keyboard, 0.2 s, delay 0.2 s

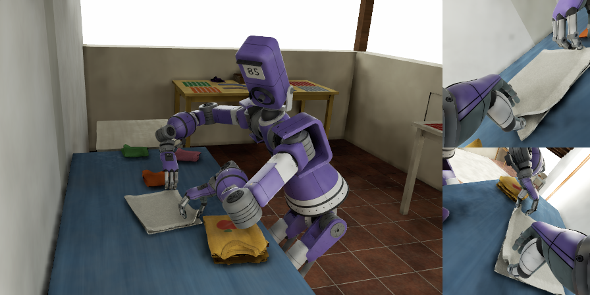R -177 709 1549, -2 100 -1, 29 0 -96, 32, tips 15 23 124, 21 71 126, 4 71 125, -13 71 122. L -81 724 1329, -22 98 -5, 96 22 17, 34, tips 15 -20 124, 21 -70 125, 4 -69 125, -13 -70 122. Base. Camera 1560, 1 32 95, 100 -5 0

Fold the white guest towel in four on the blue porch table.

R> a5 r12 s12 j1 z3 L> a1 r9 s1 e5 l3 z5 thumb 0 1 0
